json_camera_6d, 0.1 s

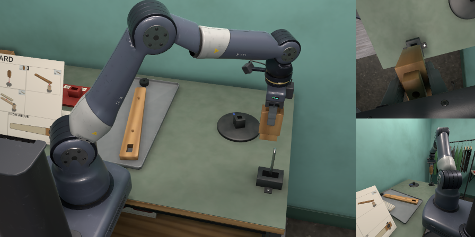R 264 -7 1157, 3 76 65, 22 -63 74, 36. Base. Camera 1008, -2 -77 -64
{"arm": {"position": [0.264, -0.007, 1.157], "rotation": [-0.974, -0.126, 0.187, 0.224, -0.634, 0.740], "gripper": 0.036}, "base": [0.000, 0.000, 0.000]}

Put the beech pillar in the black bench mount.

{"arm": {"position": [0.281, 0.001, 1.148], "rotation": [-0.972, -0.132, 0.193, 0.232, -0.633, 0.738], "gripper": 0.000}, "base": [0.000, 0.000, 0.000]}
